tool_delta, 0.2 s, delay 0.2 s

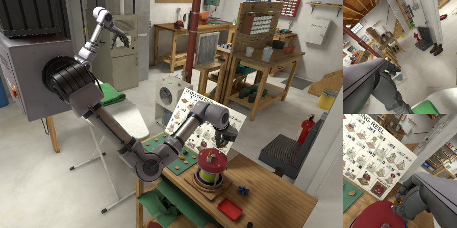R 268 615 803, 0 100 -1, 73 0 69, 15, tips 15 30 124, 22 59 125, 5 60 126, -12 43 55, -28 40 51. L -309 390 1479, 0 100 0, -73 0 -68, 96, tips 15 12 123, 26 -105 124, 5 -106 125, -16 -106 122, -40 -102 103. Base. Camera 805, 4 51 86, 100 -7 0

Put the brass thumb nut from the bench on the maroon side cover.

R501501520498497500486t502521493i499491497m500488495r500499501l500500500 L500500500t500500500 B500500500
